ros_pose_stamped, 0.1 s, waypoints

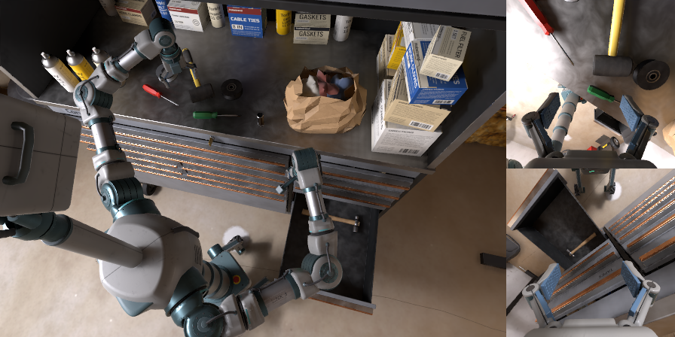R 518 -56 1110, 0 0 -100, 0 100 0, 96. L 412 492 1293, -1 4 -100, 95 -31 -2, 96. Base. Camera 201 -315 2127, 21 38 -90, 78 -62 -8
right_pose: {position: {x: 0.5184, y: -0.0557, z: 1.1105}, orientation: {x: 0.000, y: 1.000, z: 0.000, w: 0.000}}
right_gripper: {position: 0.0960}
left_pose: {position: {x: 0.4120, y: 0.4921, z: 1.2931}, orientation: {x: -0.808, y: -0.589, z: -0.005, w: 0.018}}
left_gripper: {position: 0.0958}
base: {forward: 0.0000, left: 0.0000, turn_left: 0.000}

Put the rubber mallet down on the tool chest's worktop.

right_pose: {position: {x: 0.5187, y: -0.0555, z: 1.1104}, orientation: {x: 0.000, y: 1.000, z: -0.001, w: 0.000}}
left_pose: {position: {x: 0.4102, y: 0.4899, z: 1.2959}, orientation: {x: -0.808, y: -0.589, z: 0.000, w: 0.019}}
left_gripper: {position: 0.0960}
base: {forward: -0.0003, left: 0.0000, turn_left: 0.000}
